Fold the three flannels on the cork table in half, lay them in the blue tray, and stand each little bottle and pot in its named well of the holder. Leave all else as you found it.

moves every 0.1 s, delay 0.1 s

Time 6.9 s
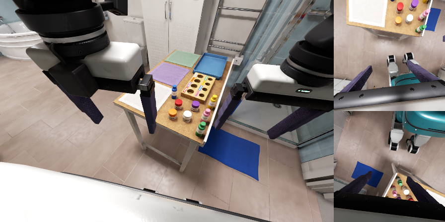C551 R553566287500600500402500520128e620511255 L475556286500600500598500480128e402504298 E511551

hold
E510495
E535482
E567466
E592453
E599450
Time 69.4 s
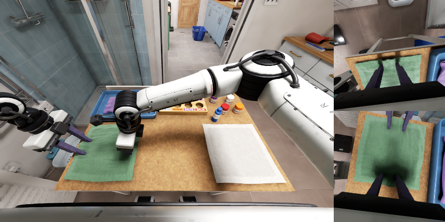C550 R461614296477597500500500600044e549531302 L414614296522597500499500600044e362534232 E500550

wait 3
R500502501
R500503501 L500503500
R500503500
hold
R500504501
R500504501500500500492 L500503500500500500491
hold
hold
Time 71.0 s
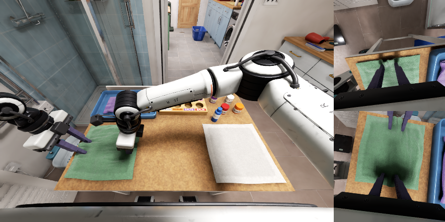C550 R460615296477597500500500600029e549532302 L414615296522597500499500600029e362534232 E500550

R500504501500500500492 L499503500500500500492
hold
R500504501500500499490 L499503499500500500492
R500504501500500499490
R500504499500500500495 L499504499499500500493
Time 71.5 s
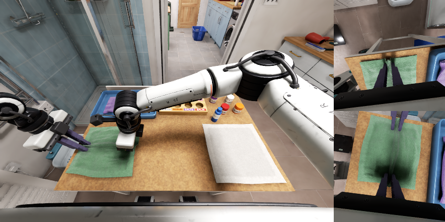C550 R460615297477597500500500600013e549532302 L414614296523597501499500600015e362534232 E500550

hold
R501504499499500499495 L499503499499500500495
R501504499499500499495 L499503499500500500495
hold
R501504499
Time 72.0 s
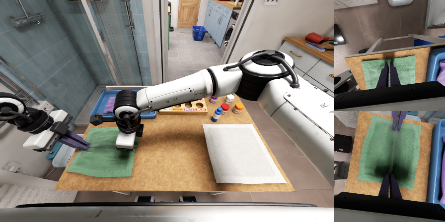C550 R460614297477597500500500600006e549531302 L414614296523597501499500600006e362534232 E500550

hold
R501503500
hold
R500504500 L499504499
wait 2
R501501500 L499501499499500501500
R501497500 L499497499
R500491500 L499490499
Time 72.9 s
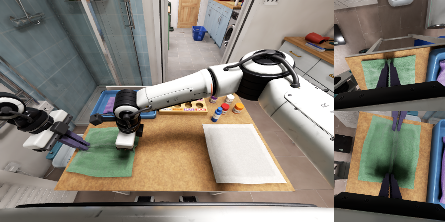C550 R460614296477597500500500600005e549531301 L414614296522597500499500600006e362534232 E500550

R500484500 L499483499
R500478500500499500490 L500478500
R500476500 L500476501
R501476500500500499500 L500475500
R500476500 L500475500
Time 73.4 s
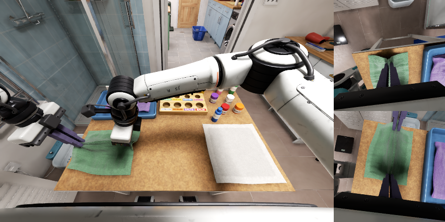C550 R461603296477597500499500600004e550526301 L414603296522598500499500600006e362533231 E500550

R500476500 L500476500
R500477501 L500477501
R500477503501499500500 L501477503
R501477505 L501477505501501500500
R502478508502500499500 L501478508502501500500
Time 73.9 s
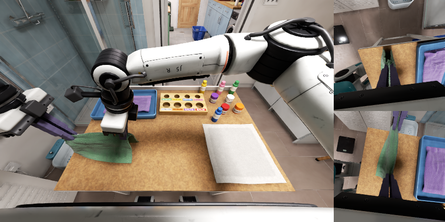C550 R460591297478597500499499600004e550520301 L414591296522598500499500600006e362532231 E500550

R501478511503500499500 L502478511503500500500
R501478513504500500500 L502479514503499500500
R502479514504500500500 L502479515504499500500
R502481515504500500500 L502481515504500500500
R502484514504500500500 L502484513504500500500
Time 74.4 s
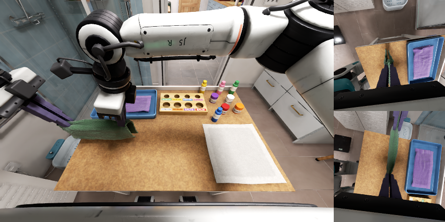C550 R461578304478597507499493600004e551513299 L416578304522597506499494600006e363530236 E500550

R502488510 L502489510
R501493506502500500500 L501494506502500501500
L500497503
hold
R500500500
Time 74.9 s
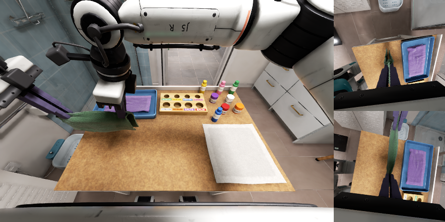C550 R462573308478597510499489599004e552510298 L416573307521597510499490600006e364529240 E500550

hold
hold
hold
hold
R501499504 L500500504
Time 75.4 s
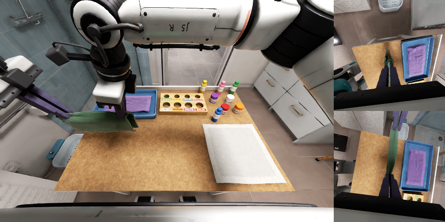C550 R462573308478597510499489599004e552510298 L416573307522597510499490600006e364529240 E500550

R501498508502499500500 L501498508501499500500
R502497516503499501500 L502497515503499500500
R503495523505500501500 L502495522505500500500
R503495528506500500500 L503495528506500500500e503495511
R503495531506500500500 L503495531506499500500e504492513
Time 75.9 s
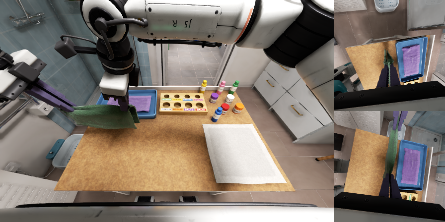C550 R463571316477596515498484599004e553510298 L417572315522597515499485599006e365529243 E500550

R503496533506500500500 L503496532506499500500e505496516
R503496533506500500500 L503497532507500500500e505499515
R503497532506500500500 L503498532507500500500e505499514
R503498532507500501500 L503498532506499500500e506497515
R503499533507500501500 L503499531506499500500
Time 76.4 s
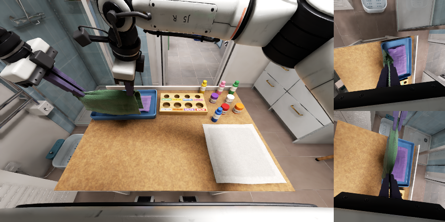C550 R465569334477594525498474597004e553510299 L419570333522594526498474597006e368526252 E500550

R503499533506500500500 L503498532506500500500
R503499532506499500500 L503499532506500500500
R503500533506500500500 L502500533506499500500
R503501536507500500500 L503501534507499500500
R503502537507500500500 L503502536507499500500
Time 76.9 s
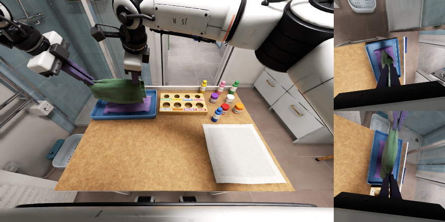C550 R466569352477591534497464593004e551512299 L420570352522591535497464593006e372526262 E500550

R503504537507500501500 L503504536507500500500
R503506535507500501500 L503506535507500500500
R503507530506500500500 L503507530506499500500
R502509525504500500500 L501509524504499501500e508501511
R500512517 L500513517e506500507
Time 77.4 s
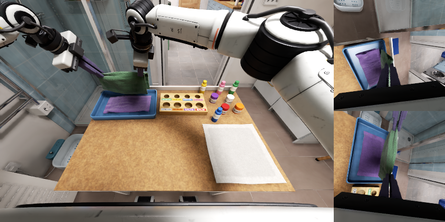C550 R468573371476587544497454589004e547517300 L422573370522587545497454589006e378527271 E500550

R500515510 L500516510501500500500
R500514505501500500500 L500513504
R500509502 L500509501
R500505500 L500505500
hold
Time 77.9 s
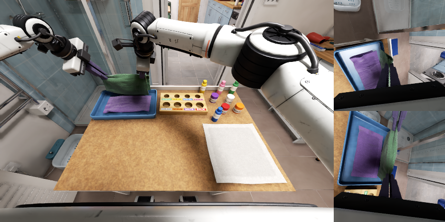C550 R468579375476586545497453588004e545522300 L422579374521586546497453588006e380528274 E500550

R500500500 L500500500
hold
hold
hold
hold
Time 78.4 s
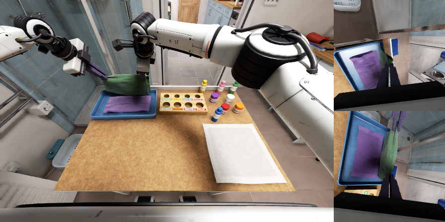C550 R468579375476586545497453588004e545522300 L422579374521586546497453588006e380528274 E500550

R500501500 L500501500
R500503500 L500503500
R501507499 L500506499
R501510498 L500509498501500500500
R501511497 L500511497
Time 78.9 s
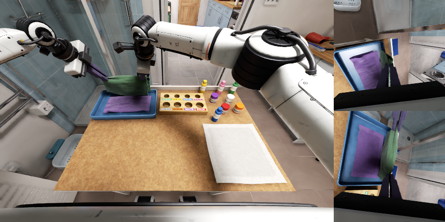C550 R468580375476586545497453588004e545523300 L422581374521586546497453588006e380529273 E500550

R501512495 L500511495
R501512493 L501511493
R500511492 L501511492
R500510491 L500510491
R500510490 L499510489
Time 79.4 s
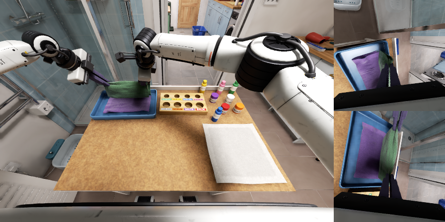C550 R469587371476586545497453588004e548525301 L423587370521586547497453588006e377531271 E500550

R500509489 L500510489
R500509489 L500509490
R501509490501500499500 L500509490
R500509490 L500509490501500500500
R500507491501500500500e505497500 L500507490
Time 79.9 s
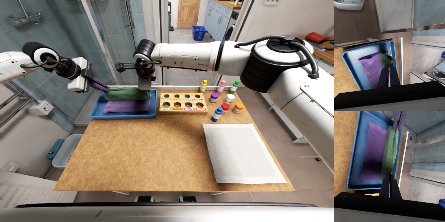C550 R469593365476586546497453588004e551525301 L423593364521586547497453588006e374533266 E500550

R501506492 L500506491501500500500
R501504494501500500500 L500504494
R500503497 L500503497
R500501499
hold
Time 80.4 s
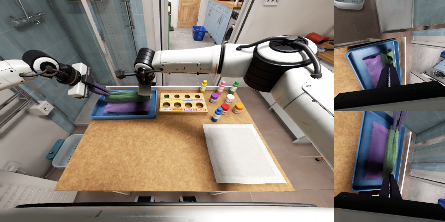C550 R469596362476585546497452587004e553525302 L423596361521585548497452587006e372534263 E500550

L499500500
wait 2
R500501499 L500501499
R500502497501500500500 L500503497501500500500
R500505494 L500505493
R500506491502500500500 L500507490501500500500
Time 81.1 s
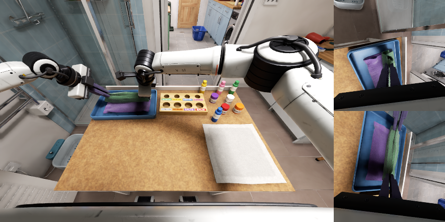C550 R469597361476585547497451587004e553525302 L423597360521585548497451587006e372534262 E500550

R500508489 L499508489
R500509488 L499509488501500500500
R500510487 L500510487
R500510487 L500510486501500500500
R500510486 L500510486
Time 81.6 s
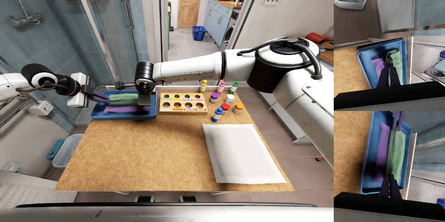C550 R469601354476584548497450587004e555526302 L423602353521584550497450586006e369536257 E500550

R501510486 L500510486
R501509488 L500509487
R500507490 L500507489
R500505493 L500505493
R500503495 L500503496
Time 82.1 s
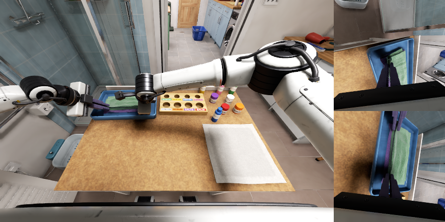C550 R469606348476584548497450587004e556528302 L423606346521584550497449586006e367537251 E500550

hold
R500500500501500500500
hold
R500500500 L500500500
R500500500500500500520 L500500500500500501518
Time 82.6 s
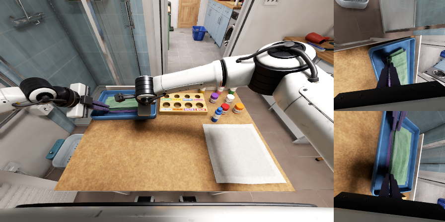C550 R469607347476584548497450586004e556528302 L423607346521584550497450586006e367537251 E500550

hold
L500500500500500500500
hold
hold
hold
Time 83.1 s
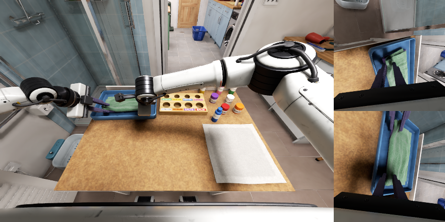C550 R469607347476584548497450586024e556528302 L423607345521584550498450586024e367537251 E500550

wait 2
R500497499 L499498499
R501495497 L498495497
R502491494 L498490494
R503486491 L497486491
R504483489500501500500 L498483489
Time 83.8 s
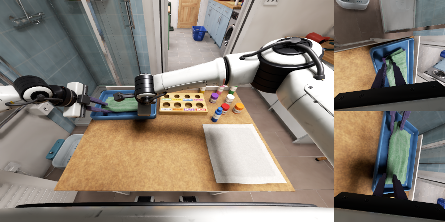C550 R469604345476584548497450586024e557526302 L422605344521584550498450586024e366536249 E500550

R504482488 L500481488
R504482487498500499500 L501481487498500500500
R504481486497500500500 L502482486497500500500
R505484486496501500500 L503483488496501500500
R504486488496500500500e504489498 L503487489496501500500
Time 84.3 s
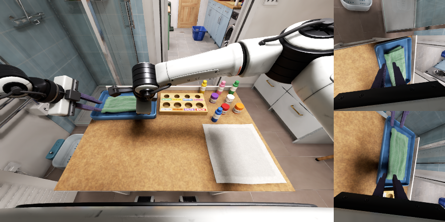C550 R472593338476585546498452588024e560520301 L422593336521586547498452588024e364534243 E500550

R503491492497500499500e502491498 L502491492497500500500
R501495496498500500500e501495499 L501495494
R500498498e501499500 L500498498499500500500
L500499500
hold
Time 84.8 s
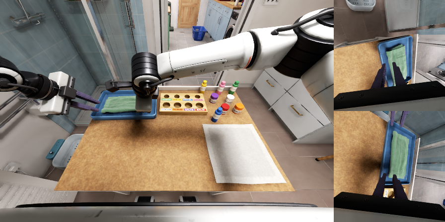C550 R473590335476587543498456590024e562516301 L423590333521587544498456590024e364533243 E500550

hold
R503500497499500500500 L503500498499500499500
R506500494498500500500 L506500494498500499500
R512499490497500500500 L512499490497500500500
R517498485495501499506 L517498486496500500506
R522498481494501499500 L522498482494501500500
